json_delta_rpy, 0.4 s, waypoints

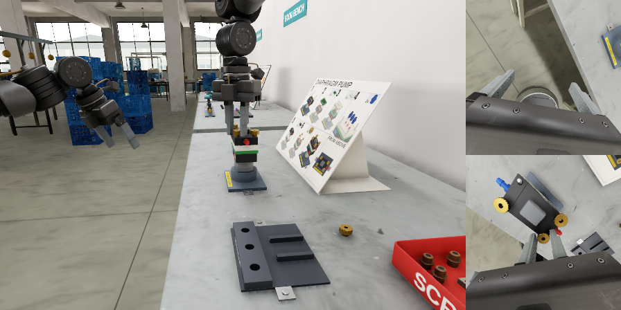R 552 -142 155, 0 0 -100, 8 -100 0, 26. L 426 157 111, 40 -11 -91, -3 -99 11, 110. Base. Camera -7 -512 298, 79 54 -29, 56 -83 -2

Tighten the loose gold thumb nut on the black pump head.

{"right": {"position": {"x": 1.0, "y": 0.5, "z": -0.2}, "rotation": {"roll": 0.0, "pitch": 0.0, "yaw": 56.2}}, "left": {"position": {"x": 0.0, "y": -0.1, "z": 0.0}}, "base": {"forward": -0.2, "left": 0.0, "turn_left": 0.0}}
